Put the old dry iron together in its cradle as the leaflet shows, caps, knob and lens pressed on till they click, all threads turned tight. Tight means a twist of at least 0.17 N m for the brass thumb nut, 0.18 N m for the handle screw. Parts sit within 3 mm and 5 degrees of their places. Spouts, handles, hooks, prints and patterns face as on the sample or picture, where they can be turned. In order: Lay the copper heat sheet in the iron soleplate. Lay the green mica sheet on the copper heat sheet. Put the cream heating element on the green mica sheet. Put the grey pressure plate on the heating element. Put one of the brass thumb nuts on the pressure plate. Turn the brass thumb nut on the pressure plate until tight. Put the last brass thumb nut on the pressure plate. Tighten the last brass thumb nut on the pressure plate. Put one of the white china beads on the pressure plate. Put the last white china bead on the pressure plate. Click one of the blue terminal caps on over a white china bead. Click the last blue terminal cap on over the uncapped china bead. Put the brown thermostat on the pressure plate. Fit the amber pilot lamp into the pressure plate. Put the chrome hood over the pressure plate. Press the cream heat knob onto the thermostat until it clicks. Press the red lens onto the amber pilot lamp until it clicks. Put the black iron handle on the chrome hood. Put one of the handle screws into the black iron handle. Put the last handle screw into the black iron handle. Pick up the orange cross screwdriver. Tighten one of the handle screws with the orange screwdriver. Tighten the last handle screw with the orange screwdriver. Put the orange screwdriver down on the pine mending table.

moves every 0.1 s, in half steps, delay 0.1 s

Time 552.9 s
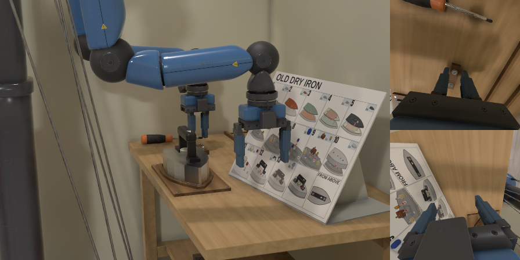C513 R536603600500600501404500473094e456542598 L500618733500600500594500534029e427542705

L500510500
L500518500
L500524500
L502520501
L500512500
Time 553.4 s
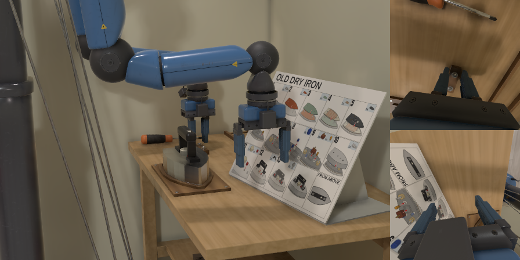C513 R536603600500600501404500473094e456542598 L500623733500600500594500534029e428542705

L498506499
hold
hold
L500500500500500500471
hold
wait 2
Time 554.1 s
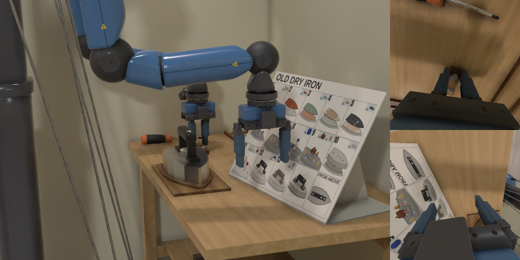C513 R536603600500600501404500473094e456542598 L500624733500600500594500534029e429542705

hold
hold
hold
hold
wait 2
L500486500
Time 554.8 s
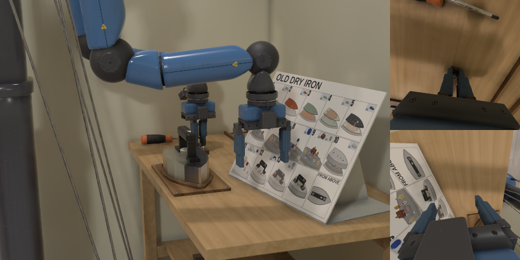C513 R536603600500600501404500473094e456542598 L500624733500600500594500534014e429542705

L498472499
L495454486
L493442470500502500500
L488442446
L482452424500504500500
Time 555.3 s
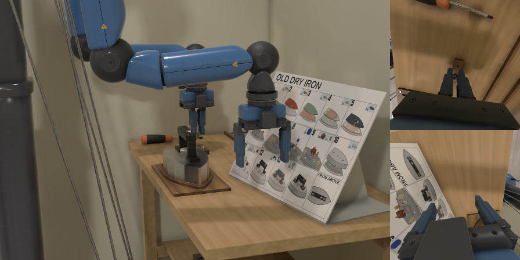C513 R536603600500600501404500473094e456542598 L498611726500600501594500534014e422542703

L477462410
L475470406497504500500
L475476406497506500500
L477480405
L478482403499504502500
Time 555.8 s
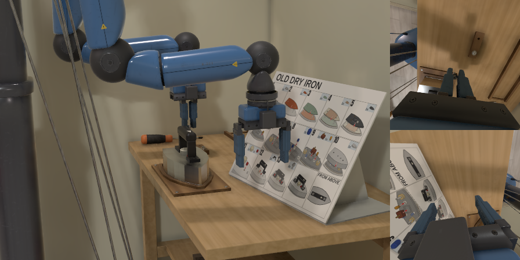C513 R536603600500600501404500473094e456542598 L492603701500600501595499530014e412542702

L479486404499504502500
L483492410498504499500
L486498419
L492508444499502502500
L498514469
